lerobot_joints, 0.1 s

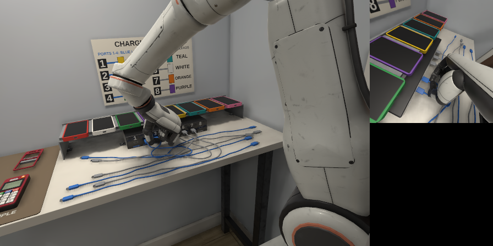R joints -25 10 110 -57 72 118, 599 113 11, 31 18 -93, 5 -98 -17, 0, tips 20 61 152, 27 73 155, 9 64 88, -14 61 79, -31 60 72. Torso joints 310. Base. Camera -71 268 343, 87 -34 -36, -39 -92 -7
{"j1.pos": -24.6, "j2.pos": 10.0, "j3.pos": 110.0, "j4.pos": -56.7, "j5.pos": 71.8, "j6.pos": 118.1, "grip.pos": 0, "thumb_x.pos": 20.4, "thumb_y.pos": 61.1, "thumb_z.pos": 152.4, "index_x.pos": 27.2, "index_y.pos": 73.1, "index_z.pos": 155.3, "middle_x.pos": 9.5, "middle_y.pos": 64.2, "middle_z.pos": 88.4, "ring_x.pos": -14.1, "ring_y.pos": 61.0, "ring_z.pos": 79.4, "little_x.pos": -31.3, "little_y.pos": 59.9, "little_z.pos": 71.8, "t1.pos": 309.9, "forward.pos": 0.0, "left.pos": 0.0, "turn_left.pos": 0.0}

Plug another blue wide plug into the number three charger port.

{"j1.pos": -24.6, "j2.pos": 9.9, "j3.pos": 110.1, "j4.pos": -56.6, "j5.pos": 71.7, "j6.pos": 117.6, "grip.pos": 0, "thumb_x.pos": 25.4, "thumb_y.pos": 64.1, "thumb_z.pos": 149.4, "index_x.pos": 28.2, "index_y.pos": 69.0, "index_z.pos": 151.3, "middle_x.pos": 9.5, "middle_y.pos": 62.2, "middle_z.pos": 95.4, "ring_x.pos": -14.1, "ring_y.pos": 58.0, "ring_z.pos": 83.4, "little_x.pos": -30.3, "little_y.pos": 57.8, "little_z.pos": 76.8, "t1.pos": 309.9, "forward.pos": 0.1, "left.pos": 0.1, "turn_left.pos": 0.0}
